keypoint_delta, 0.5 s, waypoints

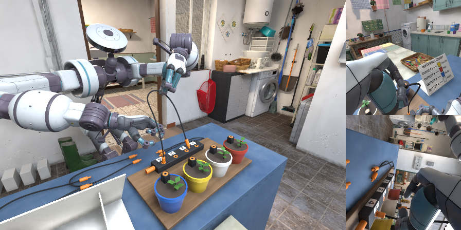R -52 341 553, 78 39 -49, 57 -11 82, 16, tips 24 33 133, 25 84 135, 9 54 93. L -37 167 564, -37 88 -28, -27 19 94, 0, tips 24 -49 133, 28 -64 135, 9 -56 79. Base. Camera 455, 0 39 92, 100 0 0

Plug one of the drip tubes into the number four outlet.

R510475527501488490506488498t500499500i500501500m500500500 L505507508488494495489494496t504479488i504519487m500500500 B500500500
